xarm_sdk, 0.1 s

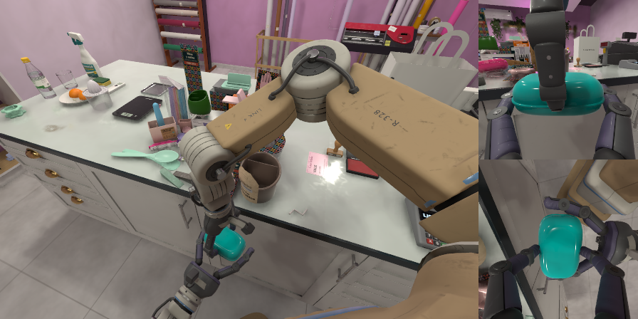R 330 -105 43, -2 -5 -100, -52 85 -3, 61, tips 0 -36 145, 0 42 146. L 334 -114 22, 53 -84 11, -85 -53 2, 125, tips 0 71 146, 0 -70 147. Camera 91 -35 571, 65 -31 -69, -43 -90 0
right.set_servo_cartesian([329.7, -105.4, 43.3, -178.2, -2.4, -148.8])
right.set_gripper_position(414)
right.move_thumb(0.0, -36.4, 144.8)
right.move_index(0.0, 41.7, 145.9)
left.set_servo_cartesian([334.2, -114.3, 21.6, 9.0, -83.5, 113.1])
left.set_gripper_position(843)
left.move_thumb(0.0, 71.5, 146.0)
left.move_index(0.0, -70.2, 146.5)

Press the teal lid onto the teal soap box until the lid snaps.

right.set_servo_cartesian([329.8, -106.0, 44.9, -178.2, -2.4, -148.8])
right.set_gripper_position(314)
right.move_thumb(0.0, 2.2, 130.7)
right.move_index(0.0, -17.3, 120.1)
left.set_servo_cartesian([325.0, -99.7, 19.6, 8.8, -83.6, 113.3])
left.set_gripper_position(840)
left.move_thumb(0.0, 71.3, 146.1)
left.move_index(0.0, -70.2, 146.6)
